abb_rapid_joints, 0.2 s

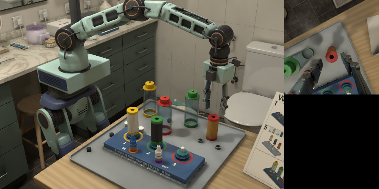R joints -16 60 -20 46 19 76 -79, 697 98 148, 0 0 -100, 98 -18 0, 60. Torso joints 434. Base. Camera 1167 -946 794, -55 70 -47, 79 61 -2
MoveAbsJ [-16.0,60.4,-20.4,45.6,18.5,76.4,-78.8], vmax, fine, tool0;
g_MoveTo 59.9;
Set_torso [434.5];
Set_base [0.0,0.0,0.0];

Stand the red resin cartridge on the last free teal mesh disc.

MoveAbsJ [-15.9,61.1,-20.2,46.6,18.5,74.7,-79.0], vmax, fine, tool0;
